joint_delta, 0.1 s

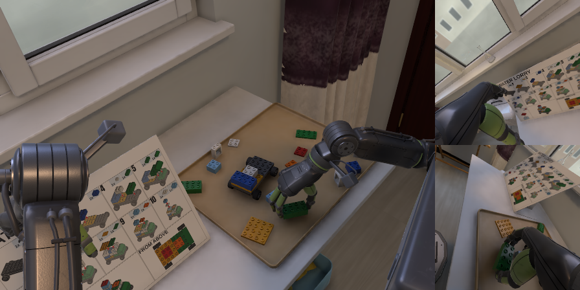R joints -3 43 -9 133 50 -76 -5, 344 -197 38, -1 0 -100, 74 68 0, 57, tips 15 12 124, 24 84 125, 7 84 125, -9 41 58, -21 39 53. L joints 95 48 -59 97 70 -98 42, 532 249 366, 0 0 -100, -100 0 0, 96, tips 15 12 123, 21 -106 124, 4 -106 125, -13 -107 122, -28 -104 102. Torso joints 372. Base. Camera 116 385 835, 45 -59 -67, -84 -53 -9

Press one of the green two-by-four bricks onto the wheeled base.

R539502516487504471540485t503537490i498480497m499480495r500500499l500501499 B500500500
